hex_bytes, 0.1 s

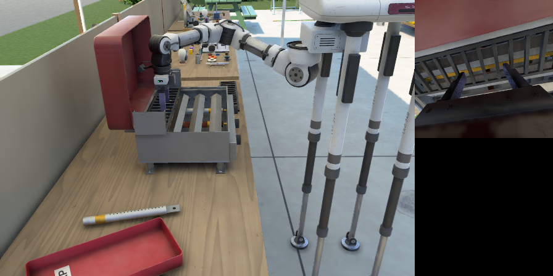R -179 497 1280, -1 100 0, 4 0 100, 83. Base. Camera 674, -1 45 89, 100 3 0

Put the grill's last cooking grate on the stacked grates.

80180181E8008008003E9800800800
